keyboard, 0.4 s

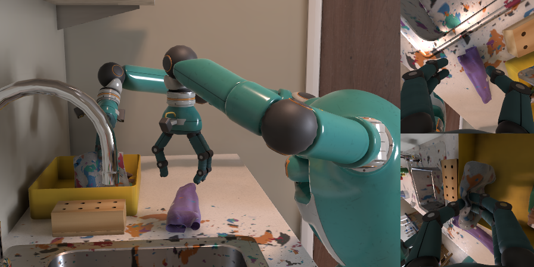R -246 278 1190, -3 80 -60, -17 59 79, 5, tips 0 -11 145, 12 11 145, -12 11 145. L -42 279 1028, -1 100 1, -89 -1 45, 69, tips 0 44 145, 12 -43 147, -12 -43 147. Base. Camera 412, 0 18 98, 100 1 0

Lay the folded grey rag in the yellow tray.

R> f7 s12 k6 x5
